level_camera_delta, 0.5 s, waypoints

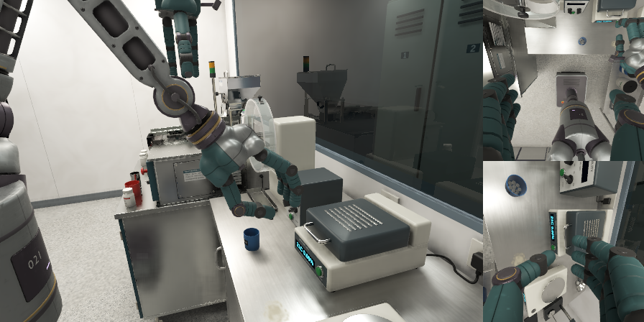R 68 307 617, 60 78 17, 76 -62 21, 35, tips 0 -33 232, 37 30 234, 0 30 234, -37 30 235. L -167 -25 867, 0 100 0, 23 0 -97, 202, tips 0 120 232, 37 -117 234, 0 -117 234, -37 -117 234. Camera 543, -2 30 95, 100 6 0

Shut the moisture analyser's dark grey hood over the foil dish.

R498481498498500506501t500500500i500500500m500500500r500500500 L501500500500500500500
